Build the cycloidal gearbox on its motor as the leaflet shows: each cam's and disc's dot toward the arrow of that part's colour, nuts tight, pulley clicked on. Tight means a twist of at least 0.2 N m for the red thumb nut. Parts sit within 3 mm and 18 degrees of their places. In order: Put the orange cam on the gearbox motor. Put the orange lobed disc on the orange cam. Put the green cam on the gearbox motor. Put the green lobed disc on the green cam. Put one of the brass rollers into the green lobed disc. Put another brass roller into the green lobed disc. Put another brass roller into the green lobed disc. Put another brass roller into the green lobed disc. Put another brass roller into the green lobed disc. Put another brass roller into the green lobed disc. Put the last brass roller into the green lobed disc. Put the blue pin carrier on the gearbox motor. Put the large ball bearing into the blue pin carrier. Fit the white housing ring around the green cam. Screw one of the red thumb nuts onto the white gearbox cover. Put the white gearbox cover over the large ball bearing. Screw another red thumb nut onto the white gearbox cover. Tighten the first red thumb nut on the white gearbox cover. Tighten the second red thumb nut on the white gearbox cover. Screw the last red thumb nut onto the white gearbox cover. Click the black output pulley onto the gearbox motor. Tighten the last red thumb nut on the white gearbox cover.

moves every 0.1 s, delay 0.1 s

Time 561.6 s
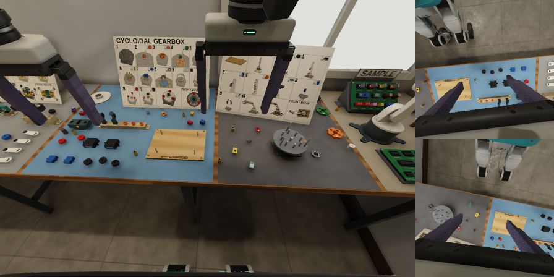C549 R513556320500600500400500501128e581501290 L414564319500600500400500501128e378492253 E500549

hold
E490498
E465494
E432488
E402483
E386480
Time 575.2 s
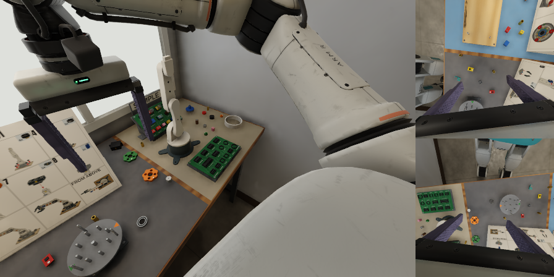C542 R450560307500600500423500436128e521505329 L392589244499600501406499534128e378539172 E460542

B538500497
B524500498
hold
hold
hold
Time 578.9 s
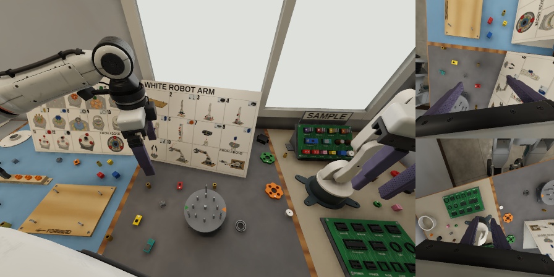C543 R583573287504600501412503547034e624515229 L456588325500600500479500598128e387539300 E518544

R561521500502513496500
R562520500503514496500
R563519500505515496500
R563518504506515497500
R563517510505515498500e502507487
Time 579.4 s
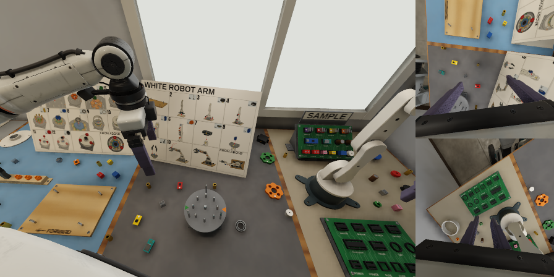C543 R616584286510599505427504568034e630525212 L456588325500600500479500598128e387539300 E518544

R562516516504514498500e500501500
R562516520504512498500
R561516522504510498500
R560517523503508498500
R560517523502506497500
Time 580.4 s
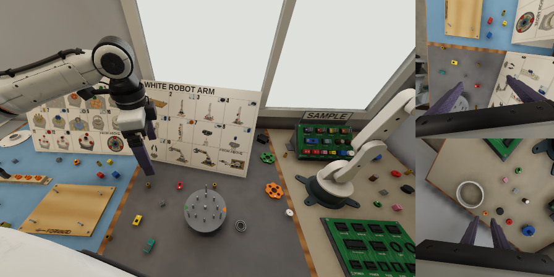C543 R677604303517598510451500587034e626532232 L456588325500600501479499598128e387539299 E518544

R505508505
hold
hold
hold
hold
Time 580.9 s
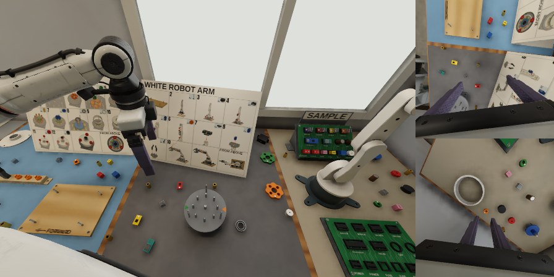C543 R679607305518598510450500587034e624535237 L456588325500600500479500598128e387539300 E518544

R500508501
R499516502
R499524502
R499527502
R499523501
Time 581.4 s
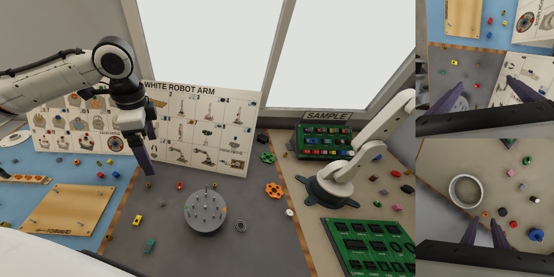C543 R679615306518598510450500587034e623538238 L456588325500600500479500598128e387539300 E518544

R500515501500500500466
R500507500
hold
hold
hold
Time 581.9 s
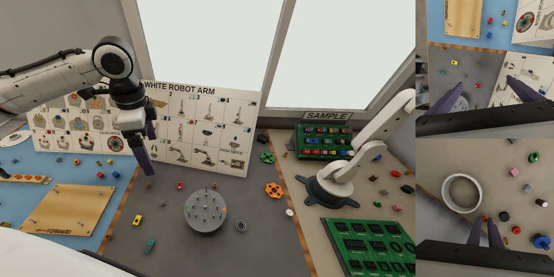C543 R678621306518598510450500587017e622541239 L456588325500600500479500598128e387539300 E518544

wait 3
R500493500
R500484500
R499471500
R496463498
R487461494
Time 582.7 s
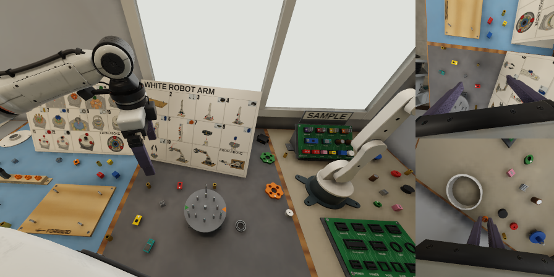C543 R678614306518598510450500587017e623538238 L456588325500600500479500598128e387539300 E518544

R477465489499500499500
R467473484e511483465
R458481480499500500500e509486463
R450489478499500500500e507493464
R444494477498499500500
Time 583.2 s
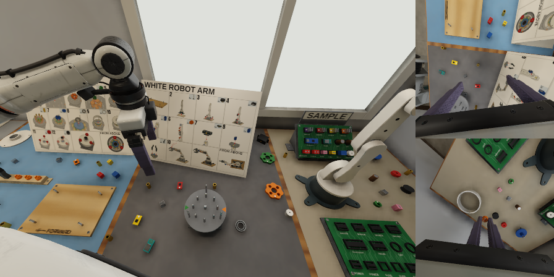C543 R664597299520597510450501587017e629528220 L456588325500600500479500598128e387539300 E518544

R441497477498499499500
R440498479498499499500
R439499481498499500500
R438499483498498500500
R437499485498498500500
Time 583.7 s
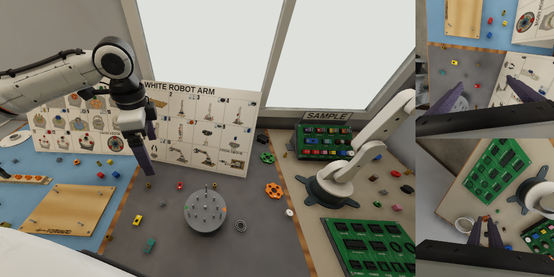C543 R632594288524597509449505586017e631529208 L456588325500600500479500598128e387539300 E518544

R437498488498498500500
R436498491498498500500e496489527
R435498493498497500500e493484535
R435498496498497500500
R435498499498497501500
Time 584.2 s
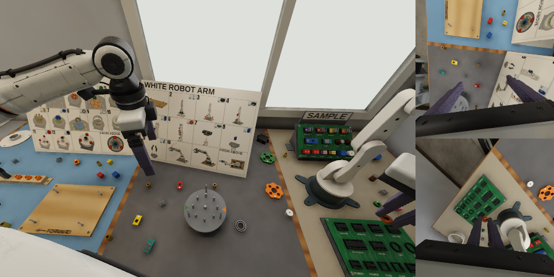C543 R598593281526596508445508583017e629524219 L456588325500600500479500598128e387539300 E518544

R435499501499497501500
R435499503500497501500
R434499505500497502500e463487555
R434498507499497503500
R434498510500497503500
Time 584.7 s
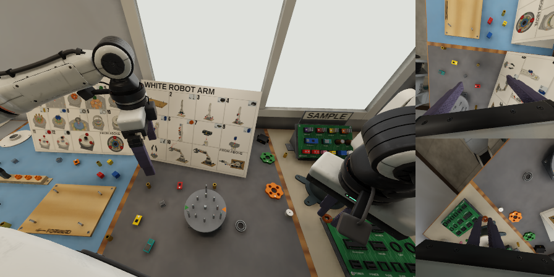C543 R563592282526596509441509580017e614517248 L456588325500600501479499598128e387539300 E518544

R434499511500497503500
R434500512501497503500
R434500512501497504500
R434501513501497504500e446499526
R435503514501497504500
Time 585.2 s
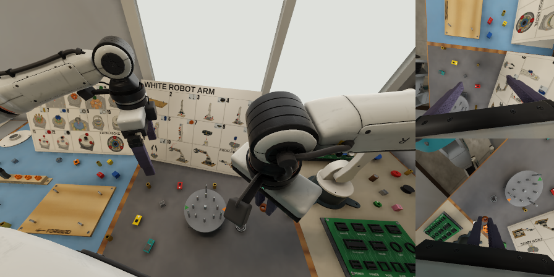C543 R528591288522597511437506577017e587514271 L456588325500600501479499598128e387539300 E518544

R441505513502497504500
R450508511502498504500
R464510508501498504500
R478512505
R489509502
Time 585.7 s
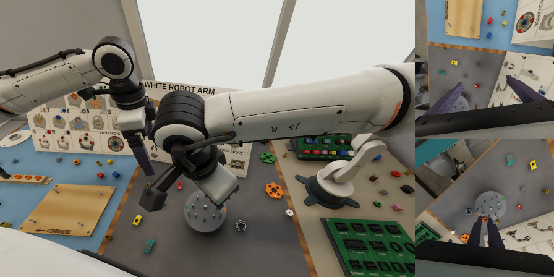C543 R500594294517598513433501574017e563517279 L456588325500600500479500598128e387539300 E518544

hold
hold
R499500500
hold
hold
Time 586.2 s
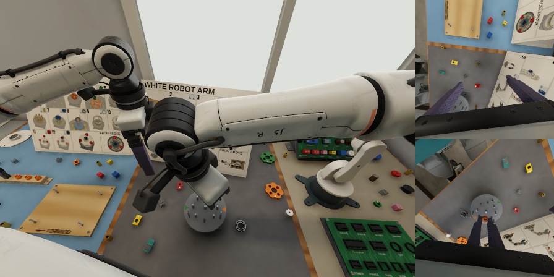C543 R497596295515598514433500574016e561518280 L456588325500600500479500598128e387539300 E518544

hold
R500508501
R500516501
R499520501
R499521500
R500517500
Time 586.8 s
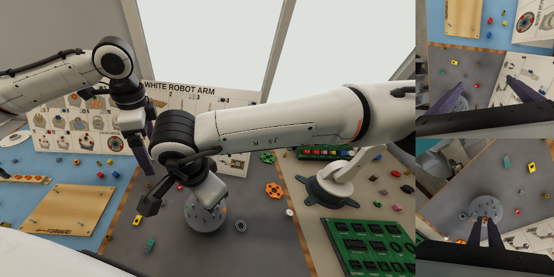C543 R497602295515598513433501574016e560521280 L456588325500600500479500598128e387539300 E518544

R500512500
R500510500
R500510500
R500507500
hold
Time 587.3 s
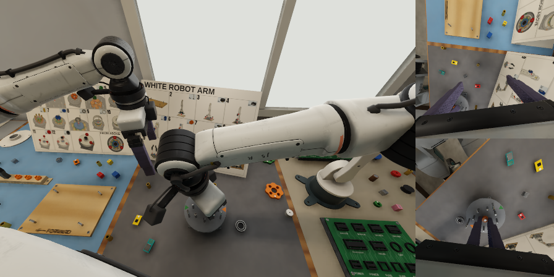C543 R497609295515598513433500574016e560525281 L456588325500600500479500598128e387539300 E518544

hold
R500502500500500500510
R500502500500500500507
hold
hold
hold
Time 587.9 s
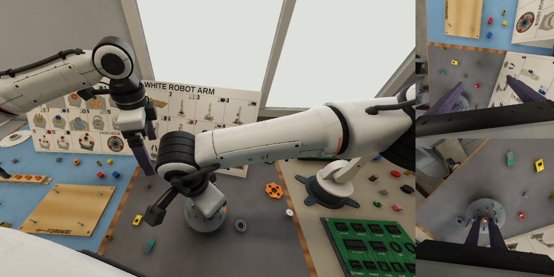C543 R497610295515598514433500574025e560525281 L456588325500600500479500598128e387539300 E518544

hold
hold
hold
R500492500
R500483500
R500472500
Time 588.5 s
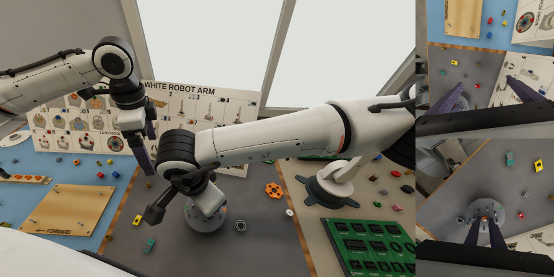C543 R497607295515598514433500574023e560525281 L456588325500600500479500598128e387539300 E518544

R502465499500500500511
R510467496500503501500
R520474492500508501500 L501500500500500500460
R534482484500514502500 L508500499500502500460
R546487477499518504500 L518500498499504499460
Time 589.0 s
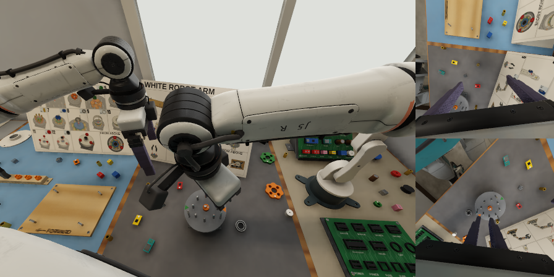C543 R504591292515598513439499579034e566516278 L456588325500600500480500598128e387539300 E518544

R552489474498520505500 L531500496499507498460
R553490476497520504500 L543500494499510497477
R551493489496517503500e550500471 L555500493498512496500
R551495504496514502500e546503469 L563500492498514496500
R556497514497516502500e544507466 L566500491498515495500
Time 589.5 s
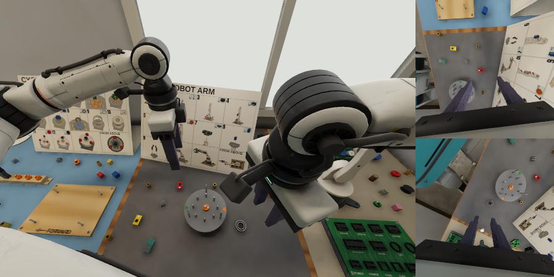C543 R532586283510599505470498595034e596514266 L479588322505600497497503600073e401540310 E518544

R561499517500520502500e542509462 L567500491498515494500
R564500510503526502500e541508454 L567499491499515494500
R565501500505530502500 L567499491500515494500
R563501488506530501500 L567500492500515494500
R561501478506528501500 L567500492500515493500e553499500
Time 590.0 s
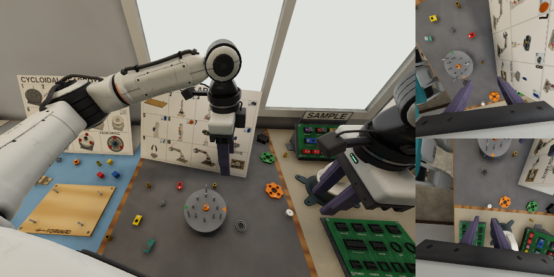C543 R566585287506600505516494599034e620519241 L516588317512599491527505596073e432541319 E518544

R557501470505523501500 L566501492500515493500e552497496
R555502465503518501500 L563503492501514493500e551500492
R554505467502516501500 L553512494501511494500e540504491
R553508474501517501500 L541522496501508495500
R552511490499521502500 L527531499501506496500
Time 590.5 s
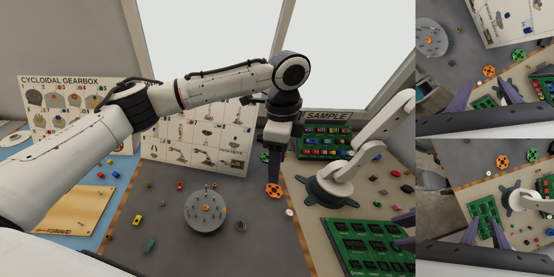C543 R597587270506599511553488584034e631528202 L548591313519597486551502586073e460541316 E518544

R550514507499525504500 L516537500500504497500
R547518525498527504500e501495513 L507532501
R545520538497526504500e503492534 L502522501
R538520548497518503500 L500511501
R531521552497510501500
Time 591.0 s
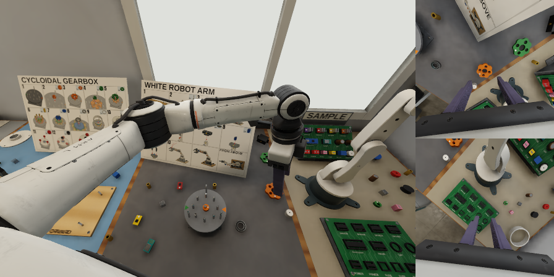C543 R623596280501600505586497551034e631531200 L555607312521597485555501583073e466549313 E518544

R523520549497503500500 L500500501
R515520541498498500500
R508519528
R503516516500498499500
R500509508
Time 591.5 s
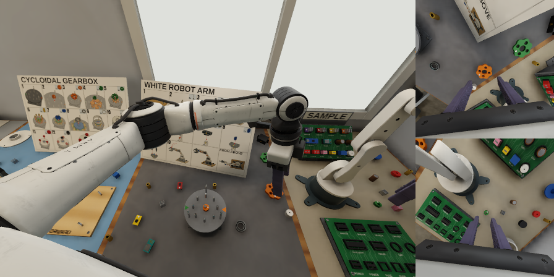C543 R633607300499600499587501548034e628532225 L555608312522597486555500584073e466550313 E518544

R499503503501499499500
R500500501
hold
hold
L500507500
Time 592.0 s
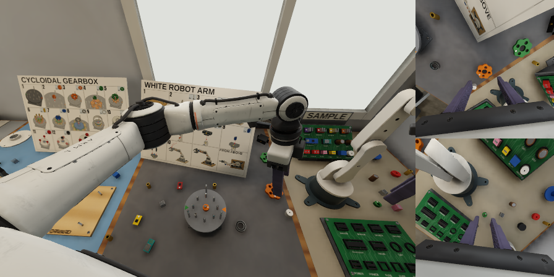C543 R633608301500600500587500550034e628533227 L555608312522597486555500584073e466550313 E518544

L500516501
L500523501
L500526501
L501522500
L500515500501500500460
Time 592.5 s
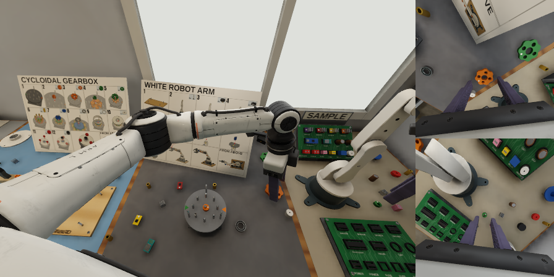C543 R633608302500600500587500550034e628533227 L555618312521597485555501584073e466555312 E518544

L500507500501500500460
L500502500500500500460
L500500500
L500500499500500500460
L500500499500500500490
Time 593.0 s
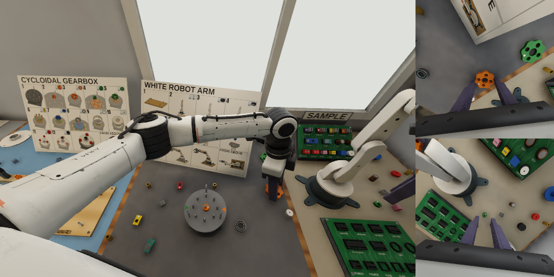C543 R633608302500600500587500550034e628533227 L555621312522597486555500584056e466557311 E518544

L500500500500500500490
L500500500500500500490
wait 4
L500492500
L500482500
L499468500500499500500
L496458500500497501500
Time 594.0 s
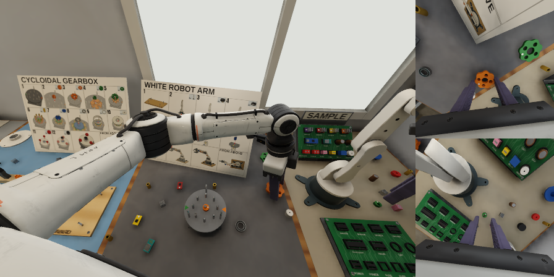C543 R633608302500600500587500550034e628533227 L555617312522597486555500583055e466555312 E518544

L490456498500492502500e493477507
L484460495499486503500e487478508
L476472493500480503500
L468485490500474504500
L462492489500469504500
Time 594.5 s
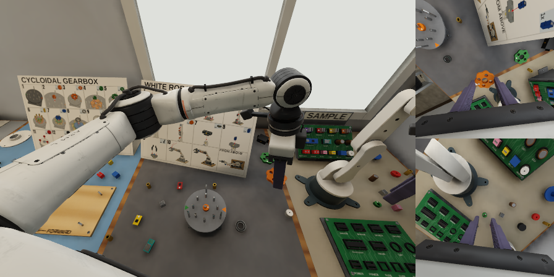C543 R633609302500600500587500550034e628533227 L548596310521597491536501593055e460545316 E518544

L458495488500465504500
L456497487500463503500
L455497487501463502500
L455497487501463501500e471495502
L456497487501463500500
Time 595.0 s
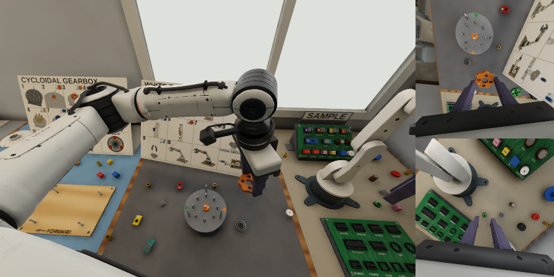C543 R633608302500600500587500550034e628533227 L525593304518598506471499596055e442544319 E518544

L456497487501463499500
L458497488502465498500e476486499
L464501489502470498500e480485499
Re500497500 L472505491501476498500
R500500500 L482511495500485499500
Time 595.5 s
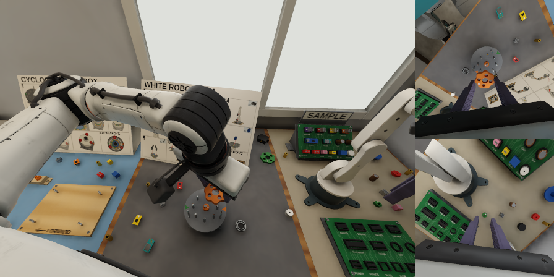C543 R633608302500600500587500550034e628533227 L502591297513597521418499558055e428539318 E518544

L491513498500492499500
L496509498
L499503499500499500500
L500500500
hold
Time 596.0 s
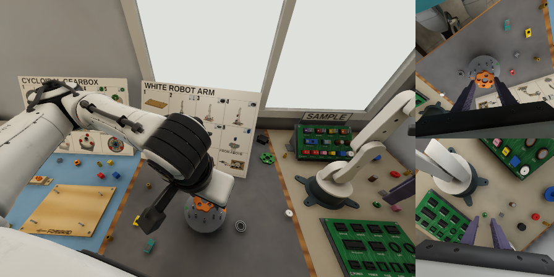C543 R633609302500600500587500550034e628533227 L497597295511597523410500544055e425542318 E518544

hold
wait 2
R500508501e500509500 L501507501500501500500
R499516501e500511502 L503514501499503499500
R499524501e499509503 L502517501
R499526501 L500517500
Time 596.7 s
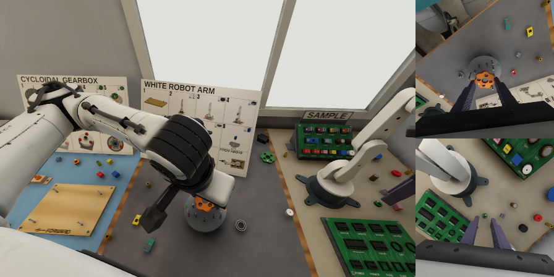C543 R632611302500600500587500550034e627535227 L497598296512597522411501546055e424543317 E518544

R499524500 L500514499
R500515501 L501510499
R500507500 L500505500
R500502500
hold
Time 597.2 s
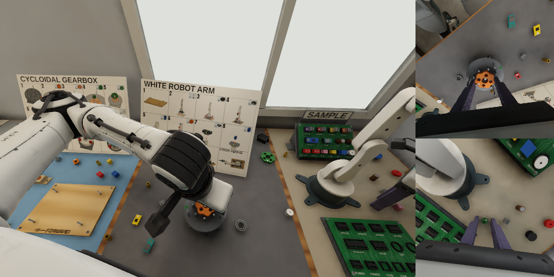C543 R632621302500600500587500550034e627537229 L498604296513597522411501546055e423547317 E518544

hold
R500500500500500500465 L500500500500500500510
L500500500500500500506
hold
hold
hold
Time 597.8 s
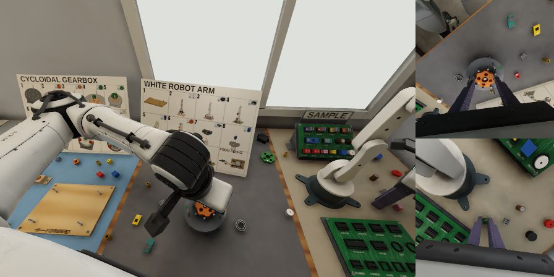C543 R632621302500600500587500550017e627538229 L498604296513597522411501546061e423547317 E518544

hold
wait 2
R500492500 L500492500
R500482500 L500483500
R500470498500499500500 L498474502500501501500
R500461494499498501500 L494470505499501501467
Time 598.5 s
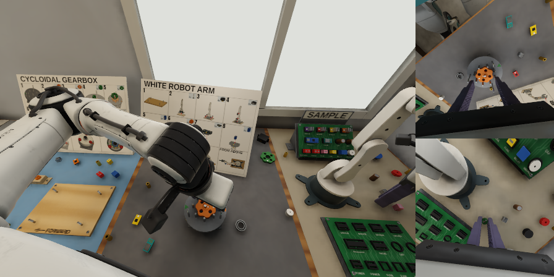C543 R632616302500600500587500550017e627536228 L497599296513597522412501547061e424545317 E518544

R499459483499495501500 L485476512497503502500
R495463471499490502500 L473485520496505503500
R490472457498484503500 L459491526496506504500
R484480448498478504500 L449495529495506504500
R476489452499475504500 L442497528495507504500
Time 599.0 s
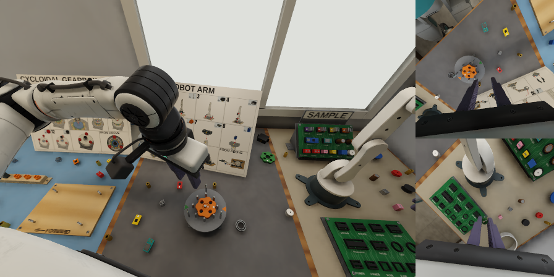C543 R629597287497600499575503566017e630531215 L483589306510598515416500554029e408539313 E518544

R467495462499474504500 L439497526496509503500
R454498476500473503500 L437498521496511503500
R444498489502473502500 L436500513496513504500
R438497500502474501500e500495514 L436503500496514504500
R435497508502476500500e500490528 L436507487496514503500
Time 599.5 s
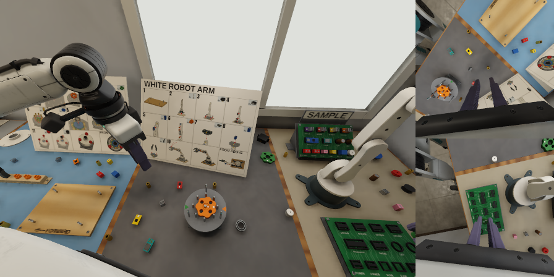C543 R606594272495600499534503594017e631533200 L448588317507600504428502570028e378538290 E518544

R435497512502477499500e497487541 L436509479497514503500
R435497514502479499500 L437510476497514504500
R435497515501481499500 L436512479498513504500
R435498516501481499500 L435513483499512505500e490490440
R435498516501482499500 L434512485499511505500e496494447
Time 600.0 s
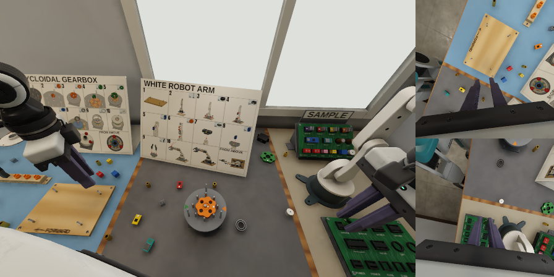C543 R570591280498600500494500600017e628526224 L413594306501600498448502585028e362531255 E518544

R436498515501484499500 L434511485500511505500
R436498514500486500500 L434510483500510504500
R435498513500486500500 L435508481500509503500
R435499513500487500500e450493547 L437507479501509501500e508496458
R435500512500488501500e447494541 L440508478501508499500e509501464
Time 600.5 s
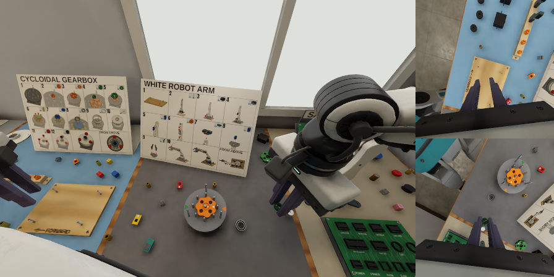C543 R535591287501600500465500594017e607521258 L377599296495600498465500594028e363527226 E518544

R435501512500488501500 L448510479501506497500e508503473
R437503512501489501500 L458512482501505497500
R444506510501491501500 L472514489501504498500
R454508509500492502500 L486513494
R470511507500495502500 L495508498
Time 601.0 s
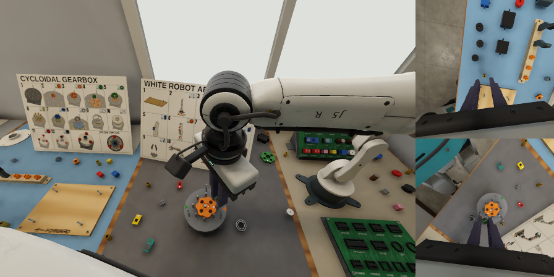C543 R502592293501600500447501585017e577520277 L354606287501600500474500597028e367528214 E518544

R484511504501498501500 L499502500
R493507502
hold
hold
hold
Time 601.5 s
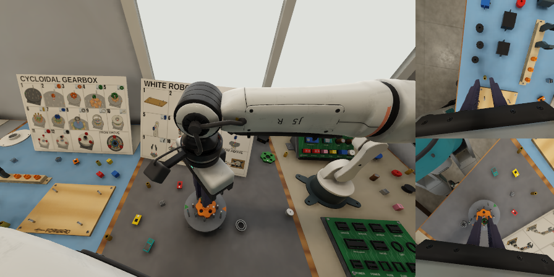C543 R495596294500600500444500583017e569522279 L353607287500600500474500597028e367528213 E518544

hold
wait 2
R500505500
R501511500
R501517500
R500520500
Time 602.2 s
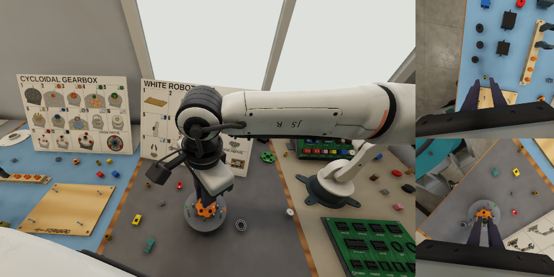C543 R495598294500600500444500583017e569524279 L353607287500600500474500597028e367528213 E518544

R499516500
R500511500
R500508500
R500507500
R500504500
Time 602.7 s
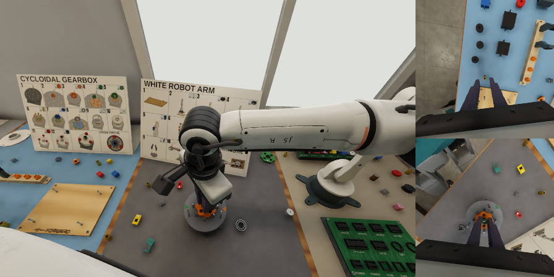C543 R495606294500600500444500583017e568528280 L353607287500600500474500597028e367528213 E518544

hold
hold
R500501500500500500510
R500501500500500500507
hold
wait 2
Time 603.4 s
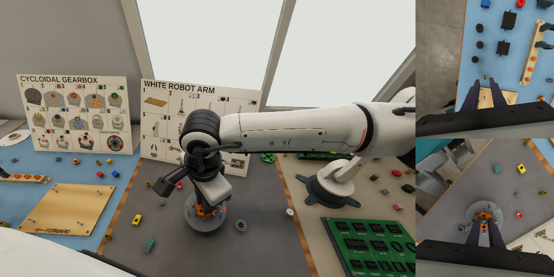C543 R495607294500600500444500583027e568528280 L353607287500600500474500597028e367528213 E518544

hold
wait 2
R500492500
R501484500
R501476500
R503471501500501500540
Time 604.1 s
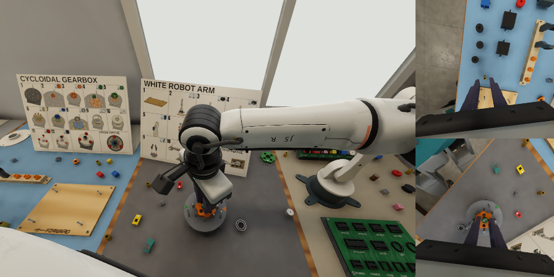C543 R496604294500600500444500583024e569527280 L353607287500600500474500597028e367528213 E518544

R512475505503504499540
R524482510506509499540
R538490516509514499540
R550498521512518498540
R557503524514520498525
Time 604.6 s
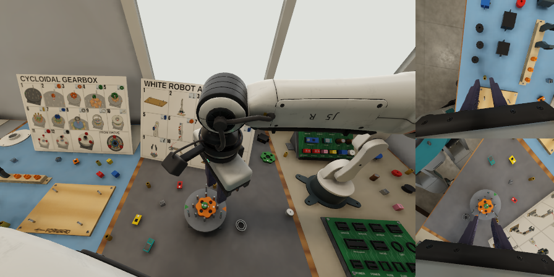C543 R506592299502600509455493589049e578519276 L353607287500600500474500597028e367528213 E518544

R560505525514521499500
R560506524511521499500e536498478
R558506522506520500500e531501479
R549505524499516500500
R541505529493510499500
